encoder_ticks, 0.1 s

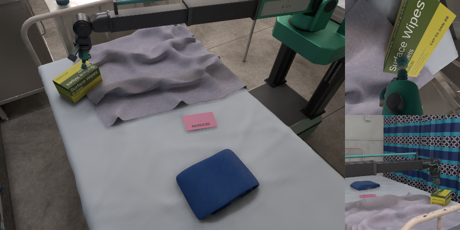R joints 13 92 281 281 0 -79 105, 1109 -237 856, 22 -5 -97, 86 -45 22, 0. Torso joints 508. Camera 1192 676 1530, -32 -56 -76, -87 49 0
2192,3095,281,281,2049,1150,3238,0,508

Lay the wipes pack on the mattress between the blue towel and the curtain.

2192,3087,290,290,2045,1091,3238,0,508
